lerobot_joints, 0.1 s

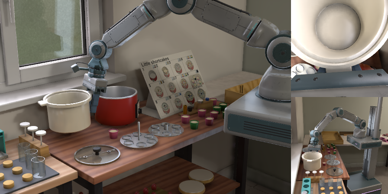R joints -14 61 8 67 5 43 -50, 697 254 783, 9 21 -97, 90 -43 -1, 42. Torso joints 483. Base. Camera -370 1484 1343, 53 -79 -31, -83 -55 -1
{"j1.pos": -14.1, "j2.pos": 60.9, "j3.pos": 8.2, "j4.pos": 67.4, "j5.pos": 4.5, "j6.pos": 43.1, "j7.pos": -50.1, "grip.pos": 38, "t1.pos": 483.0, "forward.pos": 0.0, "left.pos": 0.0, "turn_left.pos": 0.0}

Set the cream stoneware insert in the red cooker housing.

{"j1.pos": -12.7, "j2.pos": 58.1, "j3.pos": 9.7, "j4.pos": 70.7, "j5.pos": 6.1, "j6.pos": 40.7, "j7.pos": -50.4, "grip.pos": 29, "t1.pos": 483.7, "forward.pos": -0.1, "left.pos": 0.0, "turn_left.pos": 0.0}
